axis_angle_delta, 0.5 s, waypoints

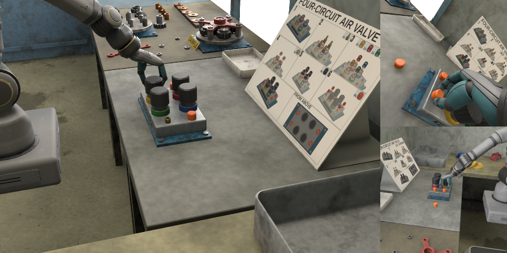R 447 92 61, 0 1 -100, 98 -18 0, 15, tips 12 25 105, 20 53 105, 5 51 106. Base. Camera 253 -1029 562, 22 84 -49, 96 -27 -2

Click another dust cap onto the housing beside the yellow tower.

position: -0.1 0.0 -1.0; gripper: 0.0; thumb: 0.2 1.5 -0.5; index: -0.1 -0.8 -0.2; middle: 0.0 -0.7 -0.3
base: 0.0 0.0 0.0
